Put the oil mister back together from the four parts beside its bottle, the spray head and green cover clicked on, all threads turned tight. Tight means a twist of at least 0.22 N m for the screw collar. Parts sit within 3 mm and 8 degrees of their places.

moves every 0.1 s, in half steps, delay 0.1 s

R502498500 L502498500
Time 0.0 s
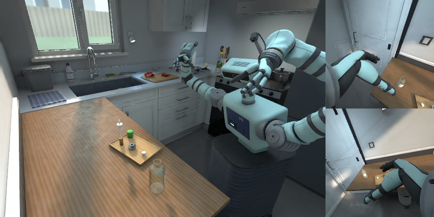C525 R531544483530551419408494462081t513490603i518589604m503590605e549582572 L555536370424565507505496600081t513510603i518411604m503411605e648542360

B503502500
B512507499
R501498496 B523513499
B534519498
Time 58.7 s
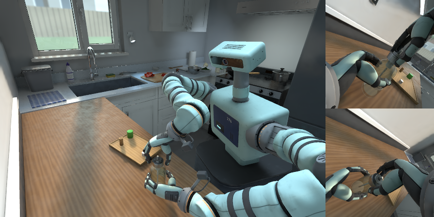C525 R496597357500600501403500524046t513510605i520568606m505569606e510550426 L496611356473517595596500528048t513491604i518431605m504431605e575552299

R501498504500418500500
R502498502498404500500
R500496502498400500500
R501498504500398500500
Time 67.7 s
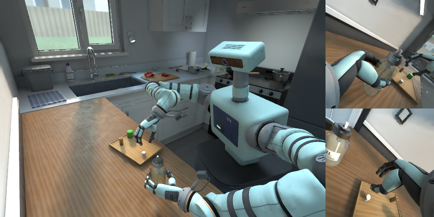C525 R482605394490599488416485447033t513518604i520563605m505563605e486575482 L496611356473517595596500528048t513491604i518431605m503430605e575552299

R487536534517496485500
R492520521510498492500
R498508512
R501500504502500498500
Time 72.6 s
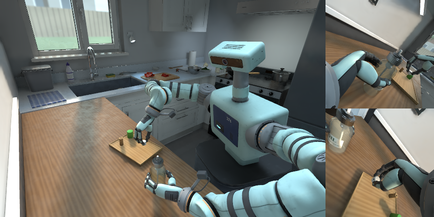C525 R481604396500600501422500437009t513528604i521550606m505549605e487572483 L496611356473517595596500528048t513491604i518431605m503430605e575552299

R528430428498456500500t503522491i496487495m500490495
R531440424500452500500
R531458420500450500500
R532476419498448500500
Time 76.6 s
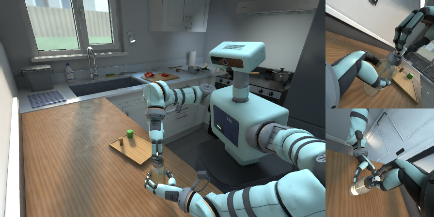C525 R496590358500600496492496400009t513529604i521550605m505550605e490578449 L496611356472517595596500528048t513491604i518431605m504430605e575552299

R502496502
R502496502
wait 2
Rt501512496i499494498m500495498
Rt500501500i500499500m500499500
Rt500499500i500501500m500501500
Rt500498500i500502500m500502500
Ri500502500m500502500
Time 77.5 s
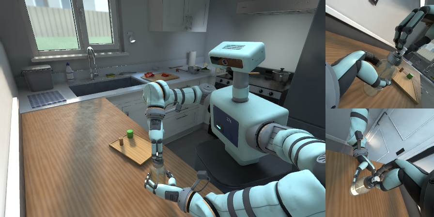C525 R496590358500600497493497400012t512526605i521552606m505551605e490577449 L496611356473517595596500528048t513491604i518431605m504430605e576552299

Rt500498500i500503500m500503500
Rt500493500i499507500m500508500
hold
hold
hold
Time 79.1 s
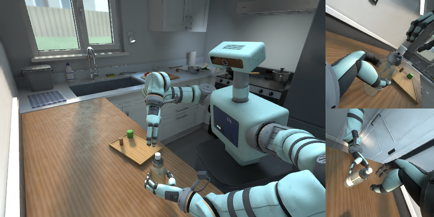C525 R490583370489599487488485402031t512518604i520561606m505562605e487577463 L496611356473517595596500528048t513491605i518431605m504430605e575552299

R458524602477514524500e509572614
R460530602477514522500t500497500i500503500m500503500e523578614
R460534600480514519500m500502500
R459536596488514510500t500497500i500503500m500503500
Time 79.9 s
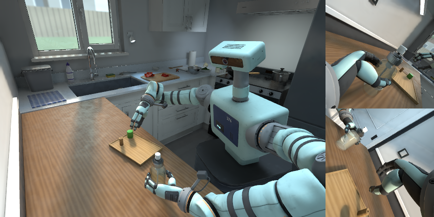C525 R470596412466590472473462411042t513512604i520566606m505567605e497600509 L496611356472517595596500528048t513491605i518431605m504430605e575552299

R458544582522512468500
R461544574524512468500t500497500m500502500
R468542563522510470500t500498500
R478530543517506477500
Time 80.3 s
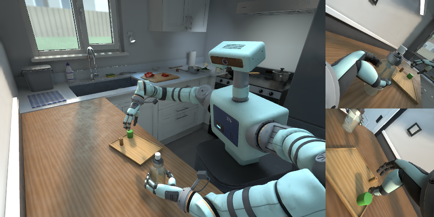C525 R461607430488599490458486410047t513510604i520569606m505569605e501595518 L496611356472517595596500528048t513491605i518431605m504430605e575552299

R487520524513504486500
R496508511507502493500
hold
hold
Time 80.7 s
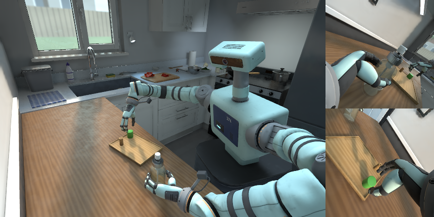C525 R458613437501600500454500411048t513509604i520569606m505570605e501593518 L496611356472517595596500528048t513491605i518431605m504430605e575552299

hold
hold
R502498500
R502498498
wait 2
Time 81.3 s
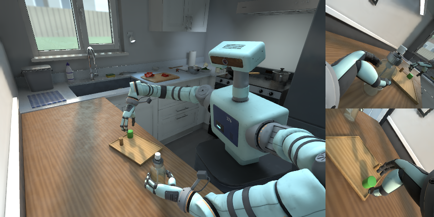C525 R458613437500600500454500411048t513509604i520569606m505570605e501593518 L496611356472517595596500528048t513491605i518431605m504430605e575552299

hold
R502506498
R502516498t500502500i500499500m500498500
R502524498500500502500t501510499i499496499m500495499
R502526498t500503500i500499500m500498500
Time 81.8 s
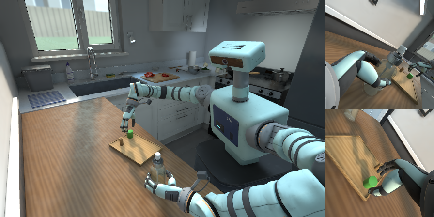C525 R458615436500600500454500411048t513509604i520569606m505570605e501594518 L496611356472517595596500528048t513491605i518431605m504430605e575552299

R502518500t500507500i500497500m500496500
R502510502t500497500i501500500m500501500
R502504500
Ri500501500
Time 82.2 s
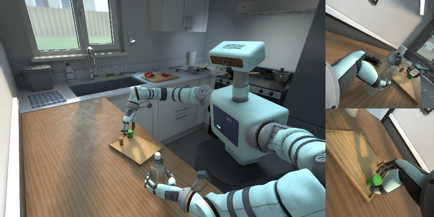C525 R458619436500600500454500411039t513515604i520566606m505566605e502596518 L496611356472517595596500528048t513491605i518431605m504430605e575552299

hold
Rt500503500i500497500m500498500
Rt500505501i500495500m500495501
Ri500495500
Rt500504500i500495500m500495500
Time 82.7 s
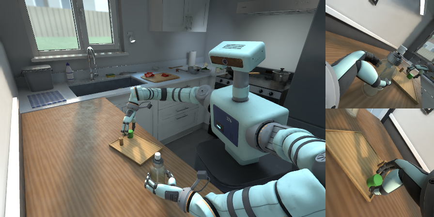C525 R458620436500600500454500411039t513514604i520565605m505566605e502597518 L496611356472517595596500528048t513491605i518431605m504430605e575552299

Rt500505500i500494500m500494500
Rt500505500i500494500m500494500
Ri500494500m500495500
Rt499500500i500499500m500494500
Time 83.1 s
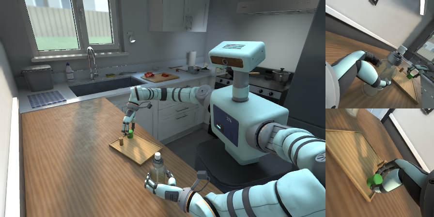C525 R458620436500600500454500411028t513518605i520558606m505559606e502597518 L496611356472517595596500528048t513491605i518431605m504430605e575552299

Rt500509498i499496499m500496498
Rt502524492i498489496m500490495
Rt504536485i497483494m499485493
Rm499485493
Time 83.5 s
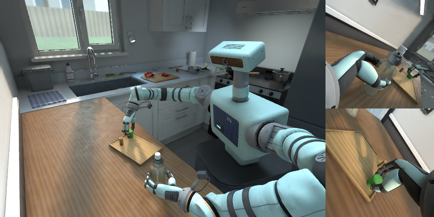C525 R458620436500600500454500411024t513519605i520556605m505557605e502597518 L496611356472517595596500528048t513491605i518431605m504430605e575552299

Rt504534485i498482494m499483493
hold
Rt504534484i498481493m501483492
Rt504535484i496480493m501482492
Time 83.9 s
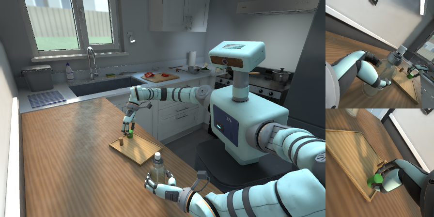C525 R458620436500600500454500411022t513522604i521556605m503556605e502597518 L496611356472517595596500528048t513491605i518431605m504430605e575552299

hold
R502496502t504536482i496480492m500481491
R502486502t504537482i497479492m500481491
R502472500
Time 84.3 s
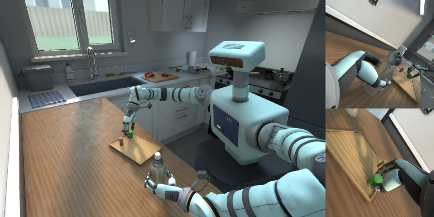C525 R458619436500600500454500411023t513521604i520557605m505557605e502597518 L496611356472517595596500528048t513491605i518431605m504430605e575552299

R502448498e488480490
R503430493
R513426472500494500500
R526430448500488500500
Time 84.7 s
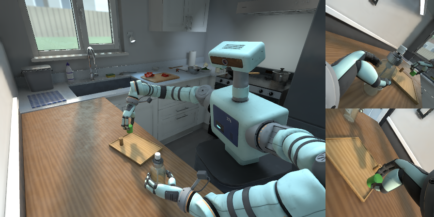C525 R458609435500600500454500411023t513521604i520557605m505557605e500591517 L496611356472517595596500528048t513491605i518431605m504430605e575552299

R534442429500484500500
R538450420500482500500
R540454416498482500500
R543458414498480500500
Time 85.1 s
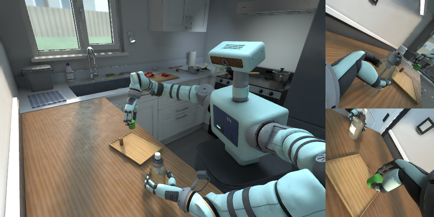C525 R465596421500600501465500406023t513521604i520557605m505557605e493584505 L496611356472517595596500528048t513491605i518431605m504430605e575552299

R543460414500480500500
R543462414500480500500e479482417
R543464414498480500500e484484413
R543466414498480500500e490482415
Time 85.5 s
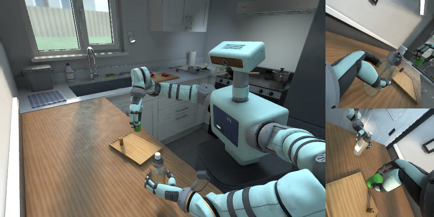C525 R474588402500600501480501402023t513521604i520557605m505557605e487578488 L496611356473517595596500528048t513491605i518431605m504430605e575552299

R543468413498480500500
R543470413498480500500
R544478411498480502500
R544486411498480502500
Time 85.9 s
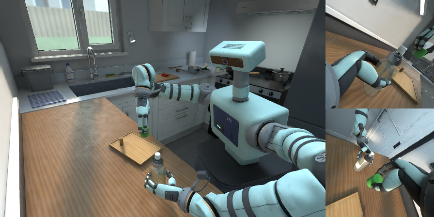C525 R484581382501600501495501400023t513521604i520557605m505557605e486572468 L496611356473517595596500528048t513491605i518431605m504430605e575552299

R541494414498482500500
R537502422498482500500
R529504442498486502500
R519502465498492502500
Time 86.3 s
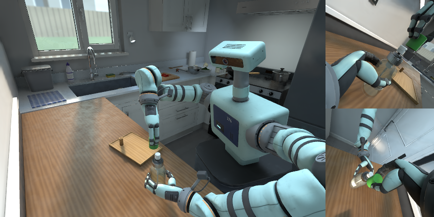C525 R493580362500600501510501401023t513521604i520557605m505557605e491570449 L496611356473517595596500528048t513491605i518431605m504430605e575552299

R509500485
hold
hold
hold
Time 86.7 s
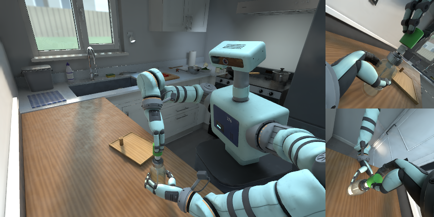C525 R496581357500600500514500401023t513521604i520557605m505557605e492570445 L496611356473517595596500528048t513491605i518431605m504430605e575552299

hold
R501496504
R501496506
hold
hold
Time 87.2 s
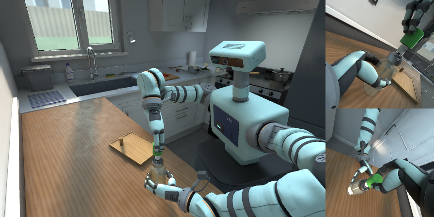C525 R496581357500600500514500401023t513521604i520557605m505557605e492570445 L496611356473517595596500528048t513491605i518431605m504430605e575552299

hold
R502502502
R502508502498500498500
R502520502
R502528502498500498500
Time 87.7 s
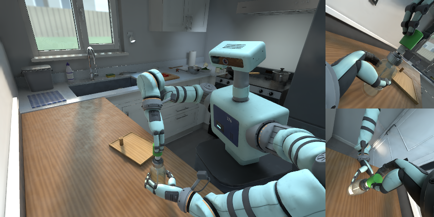C525 R496582357500600499514499401023t513521604i520557605m505557605e492571446 L496611356473517595596500528048t513491605i518431605m504430605e575552299

R502524502
R502516502
R502508502
hold
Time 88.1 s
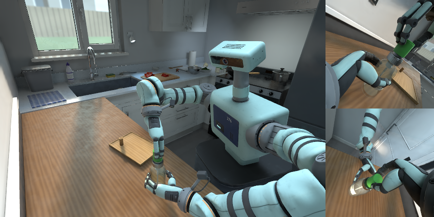C525 R496588357502600499514499401023t513521604i520557605m505557605e491575446 L496611356473517595596500528048t513491605i518431605m504430605e575552299

Lt502465491i500523495m499513497
hold
hold
R501500504
R501502504t503537482
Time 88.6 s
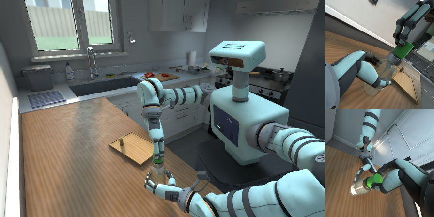C525 R496588357502600499514499401023t513521604i520557605m505557605e491576447 L496611356473517595596500528048t513491605i519431605m503430605e575552299

R502506502
R502512502
R500516502e501520496
R500520502
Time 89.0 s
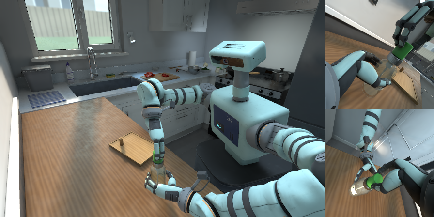C525 R496589358501600498514498401023t512521604i519556605m505557605e491576447 L496611356472517595596500528048t513491605i519431605m503430605e575552299

R500522502
R498522502
hold
hold
hold
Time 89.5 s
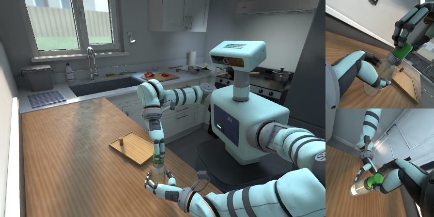C525 R496589357502600498514498401023t512521604i519556605m505557605e491578447 L496611356472517595596500528048t513491605i519431605m503430605e575552299

R498518502
R498512502
R500506502
R500500502
R500496502
R499494504
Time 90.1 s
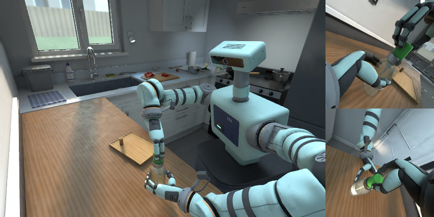C525 R496589357502600499514498401023t512521604i519556605m505557605e491577446 L496611356473517595596500528048t514491605i519431605m503430605e575552299

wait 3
R502496502t502521493i499489497m500490496
Rt500499500i500499500m500499500
Ri500501500m500501500
Rt500499500i499502500m500502500
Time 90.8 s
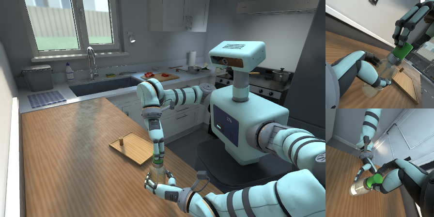C525 R496589357502600499513498401024t512520604i520557605m505557605e491577446 L496611356473517595596500528048t514491605i519431605m503430605e575552299

Rt500499500i499502500m500502500
Rt500498500i499502500m500503500
Rt500492500i500508500m500509500
Rt500494500i500509499m500507500
Rt500496500i501506500m500504500
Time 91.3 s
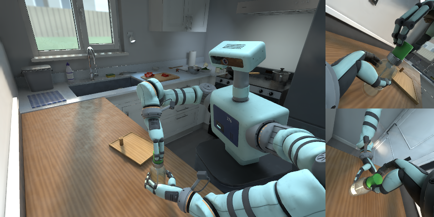C525 R496589357502600499514499401033t512516605i519561606m505562605e491577446 L496611356473517595596500528048t514491605i519431605m503430605e575552299

Ri501501500
hold
Rt501501500
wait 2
R502486502 Lt500482498i499512499m500507499
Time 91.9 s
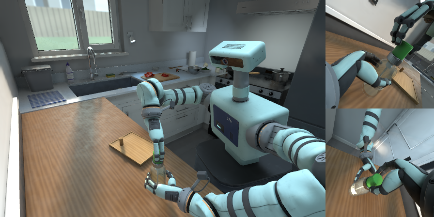C525 R496589357502600499514499401041t513513605i520566606m505566605e491577446 L496611356473517595596500528048t514491605i519431605m503430605e575552299

R501472504500502500500t500499500m500501500 Lt499500500i500501500m500501500
R500456512497510495500 L502498498t500501500i500499500m500499500
R496446520496522491500t500497500i500502500m500502500 L505496493
R492456531492534486500m500502500 L507494483t500499500i500499500m500499500
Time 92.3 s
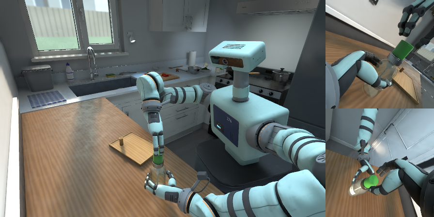C525 R495582359504600497508497400041t513512605i520566606m505567605e491573447 L496611355473517595596500528052t514494605i519429605m504429606e575552299

R491474537491542484500i500502500m500502500 L509492473t500502500i500497500m500497500
R491484539491546482500t500497500i500503500m500503500 L512490468t499509499i500490500m500491500
R490488541491546482500 L513486464t499505500i499494500m500495500
R490488541491546482500t500496500i500504500m500504500 L515476452t499507500i499492500m500492500
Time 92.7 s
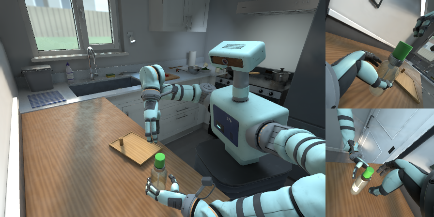C525 R493576366514598488475492404047t513510605i520569606m505569605e488570457 L499609349473517595596500528062t514498604i519423605m504424606e580552297

R490486541490546480500t500498500i500502500m500502500 L520466439t499508500i499491500m500489500
R493486539490546480500t500496500i500504500m500504500 L521458433t500509499i499491499m500489499
R493488539491548482500m500502500e500492545 L521456435t500506499i500495499m500494499e562512485
R490488541491546482500t500495500i500504500m500504500 L515464452i500499500
